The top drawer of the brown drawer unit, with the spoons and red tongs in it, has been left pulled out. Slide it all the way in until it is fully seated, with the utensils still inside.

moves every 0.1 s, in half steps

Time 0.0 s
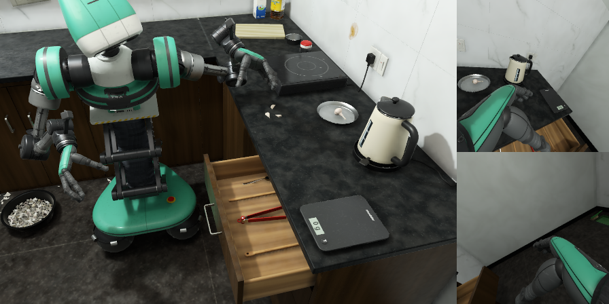C541 R396691433582549470465502407096t515488623i521606624m504606625r487607622l472604602e311721508 L520647500503556417400498495096t515512623i521394624m504394625r487393622l472396602e505685591

hold
R499490502e515502509 L499492502e501504489
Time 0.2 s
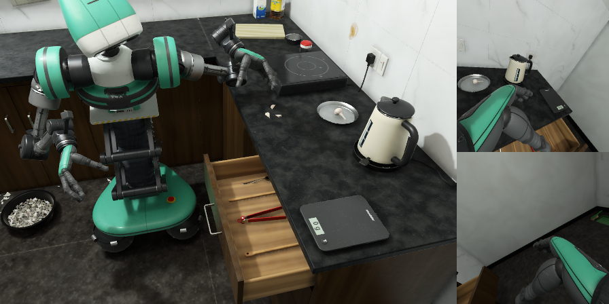C541 R396691433582549470465502407096t515488623i521606624m504606625r487607622l472604602e311721508 L520647500503556417400498495096t515512623i521394624m504394625r487393622l472396602e505685591

R499472502498500499500e543500527 L500476504e500502471
R499454502e562486538 L501456507498500499500e498492462
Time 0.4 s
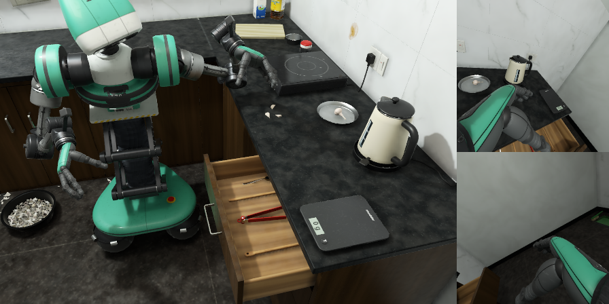C541 R396687433582548470465502406096t515488623i521606624m504606625r487607622l472604602e315721510 L520643500503556417400498495096t515512623i521394624m504394625r487393622l472396602e506686588

R499446502e565474540 L501446507e497478459
R499446502e563466536 L500446504e498472457
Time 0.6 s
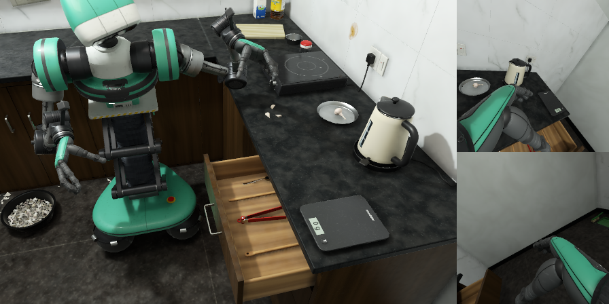C541 R396680433582548470465502406096t515488623i521606624m504606625r487607622l472604602e324717516 L520636501503555417400498495096t515512623i521394624m504394625r487393622l472396602e506682582

R500452500e561464535 L501452498e494474455
R499466497e552464540 L501464494502500501500e486484458
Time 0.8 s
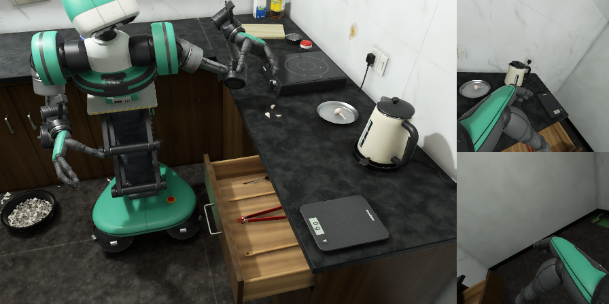C541 R396676433582548470465502406096t515488623i521606624m504606625r487607622l472604602e327715518 L520633500503555417400498495096t515512623i521394624m504394625r487393622l472396602e505681579

R501486498502500501500e547470542 Le478502458
R501500498e533488529 L501500498e482512467
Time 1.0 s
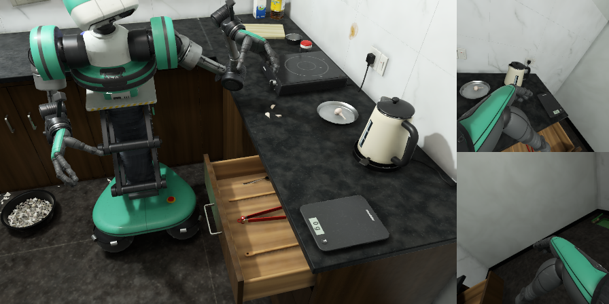C541 R396675433582549471465502406096t515488623i521606624m504606625r487607622l472604602e332711522 L520631500503556417400498495096t515512623i521394624m504394625r487393622l472396602e503680575

Re518500513 L501504498e491510481
hold
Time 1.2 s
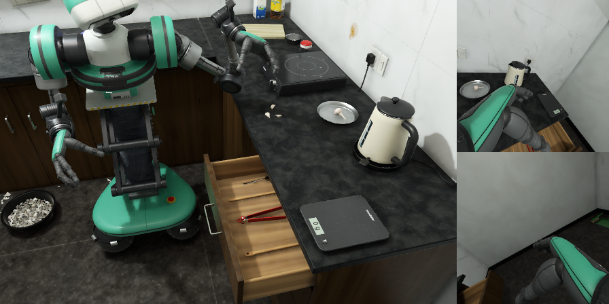C541 R396676433582549471465502406096t515488623i521606624m504606625r487607622l472604602e334712524 L520632500503556417400498495096t515512623i521394624m504394625r487393622l472396602e502682573

hold
hold
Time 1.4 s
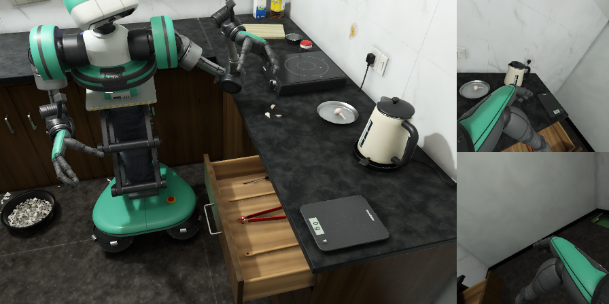C541 R396676433582549470465502406096t515488623i521606624m504606625r487607622l472604602e334712524 L520632499503556417400498495096t515512623i521394624m504394625r487393622l472396602e502682573

R499498502 L494508489505502498500e507490514
L488522470512506497500e511480527
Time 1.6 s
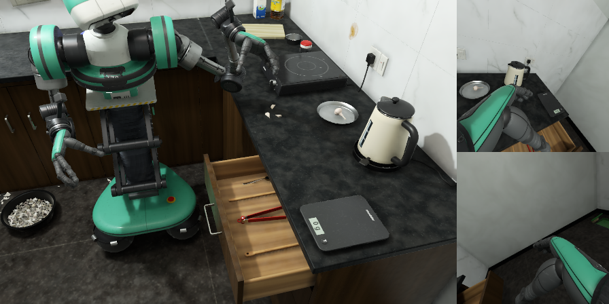C541 R396676433582549470465502406096t515488623i521606624m504606625r487607622l472604602e334712524 L519633498503558418400499496096t515512623i521394624m504394625r487393622l472396602e503681574

L479540450520512496500e515474525
L471552435522516495500e516472514
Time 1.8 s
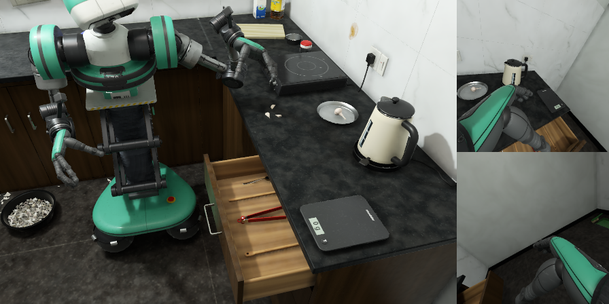C541 R396676433582549470465502406096t515488623i521606624m504606625r487607622l472604602e334711524 L517638493500563423400500501096t515512623i521394624m504394625r487393622l472396602e504678576

L462564427526520492500
L456566424528520491500
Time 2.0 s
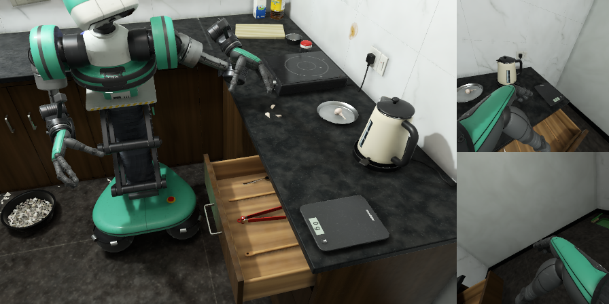C541 R396676433582549470465502406096t515488623i521606624m504606625r487607622l472604602e334712524 L513645485496571429400503508096t515512623i521394624m504394625r487393622l472396602e506675577

L450568428528520491500
L446568431526518492500
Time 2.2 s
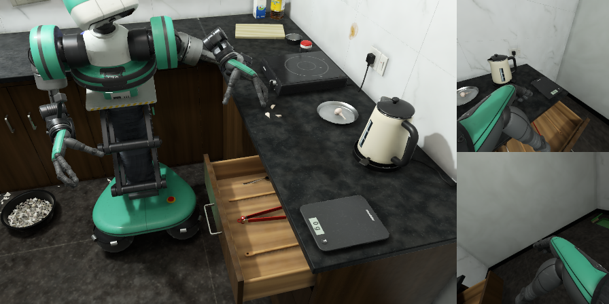C541 R396676433582549470465502406096t515488623i521606624m504606625r487607622l472604602e334712524 L507653478494577437401504515096t515512623i521394624m504394625r487393622l472396602e508669577

L443572433524518491500e524436478
L443574438522516491500e512464455
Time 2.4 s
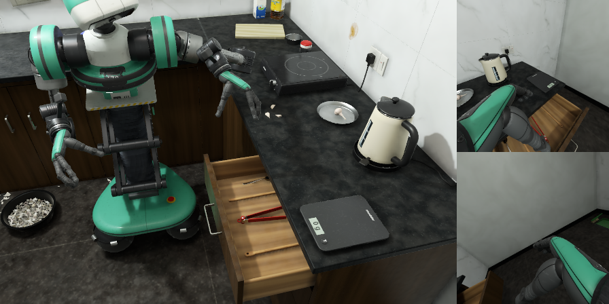C541 R396676433582549470465502406096t515488623i521606624m504606625r487607622l472604602e334712524 L500663470493584446403506523096t515512623i521394624m504394625r487393622l472396602e512661572

L441576441522516491500e499504436
L436576443519516491500
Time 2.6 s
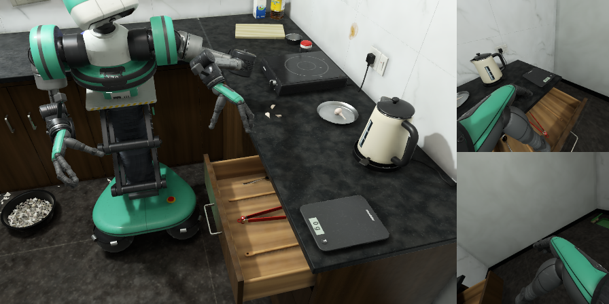C541 R396676433582549470465502406096t515488623i521606624m504606625r487607622l472604602e334712524 L494671465493588453405508529096t515512623i521394624m504394625r487393622l472396602e510664564

L432576443518516491500
L430578447518516491500
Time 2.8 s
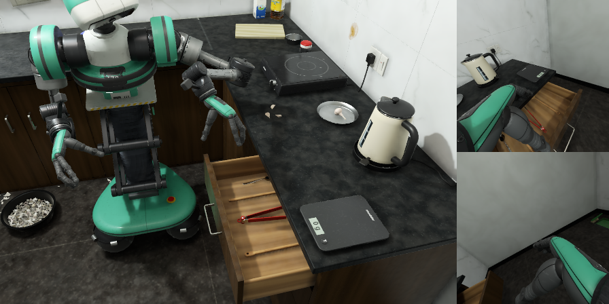C541 R396676433582549470465502406096t515488623i521606624m504606625r487607622l472604602e334712524 L488677461493590457406509533096t515512623i521394624m504394625r487393622l472396602e509667560

L430580452516514490500
L431582454516512490500
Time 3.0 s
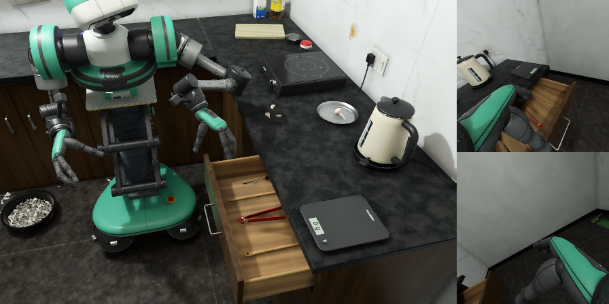C541 R396676433582549470465502406096t515488623i521606624m504606625r487607622l472604602e334712524 L481685456495593463408510538096t515512623i521394624m504394625r487393622l472396602e505673553

L432584457514510489500
L433584460512510488500
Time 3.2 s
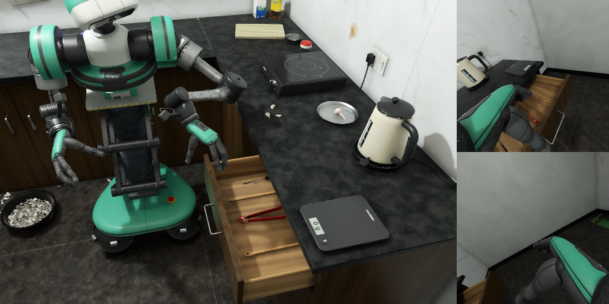C541 R396676433582549470465502406096t515488623i521606624m504606625r487607622l472604602e334712524 L474694452497595468410512542096t515512623i521394624m504394625r487393622l472396602e500677547

L436588463510508487500e457532455
L438590467510508487500e458528458
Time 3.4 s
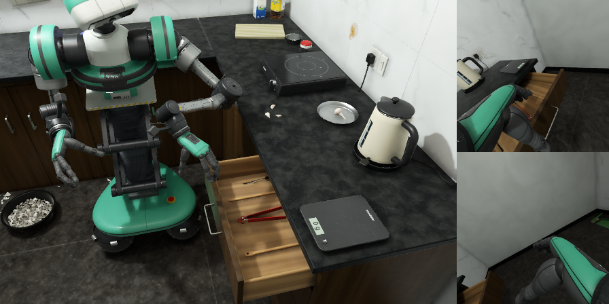C541 R396676433582549470465502406096t515488623i521606624m504606625r487607622l472604602e334711524 L466705448502596473412515546096t515512623i521394624m504394625r487393622l472396602e494682540

L442594468510506487500e451534464
L446598470508504488500e444542469
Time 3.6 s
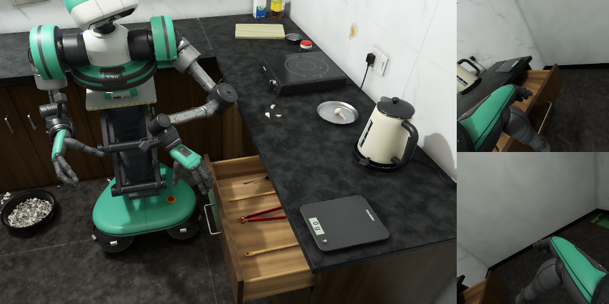C541 R396676433582549470465502406096t515488623i521606624m504606625r487607622l472604602e334712524 L462712445505597476414516548096t515512623i521394624m504394625r487393622l472396602e491684538

L451602473506502487500
L456606475504500486500
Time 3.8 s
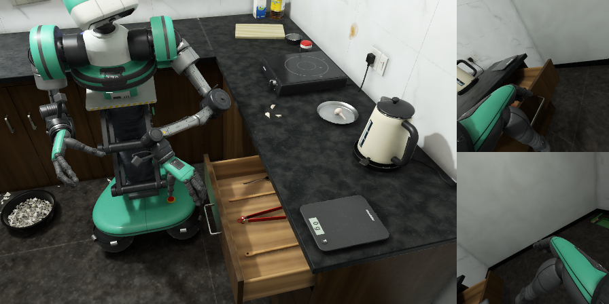C541 R396676433582549470465502406096t515488623i521606624m504606625r487607622l472604602e334712524 L457723443509597478415519549096t515512623i521394624m504394625r487393622l472396602e485688535

L466608478502498486500
L476608480501498485500
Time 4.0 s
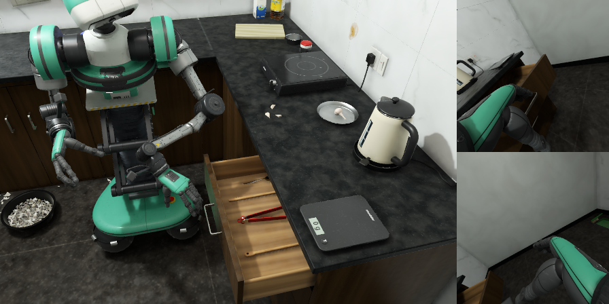C541 R396676433582549470465502406096t515488623i521606624m504606625r487607622l472604602e334712524 L454734440514597478416523548096t515512623i521394624m504394625r487393622l472396602e479691532

L488600483500496487500e452520484
L495588487499494488500e458514485
